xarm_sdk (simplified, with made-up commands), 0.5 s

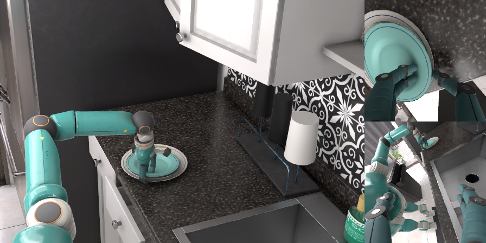R 467 -86 230, -22 82 -53, 91 -2 -42, 126, tips 0 -75 146, 12 74 147, -12 74 147. L 413 612 33, 12 20 -97, -46 -85 -24, 27, tips 0 22 145, 12 -22 146, -12 -23 146. Camera 43 -838 1088, 28 82 -49, 95 -30 4
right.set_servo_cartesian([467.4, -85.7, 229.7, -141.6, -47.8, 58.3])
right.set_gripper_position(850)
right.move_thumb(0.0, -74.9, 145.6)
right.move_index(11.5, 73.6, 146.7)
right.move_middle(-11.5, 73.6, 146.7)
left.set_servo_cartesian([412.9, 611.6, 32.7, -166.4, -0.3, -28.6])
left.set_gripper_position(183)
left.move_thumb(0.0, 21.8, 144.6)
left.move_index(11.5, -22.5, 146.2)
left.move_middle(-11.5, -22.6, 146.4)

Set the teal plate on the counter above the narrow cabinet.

left.set_servo_cartesian([410.9, 608.2, 34.2, -160.3, -0.5, -28.7])
left.set_gripper_position(57)
left.move_thumb(0.0, 17.8, 144.1)
left.move_index(11.5, -19.2, 145.2)
left.move_middle(-11.5, -19.2, 145.3)
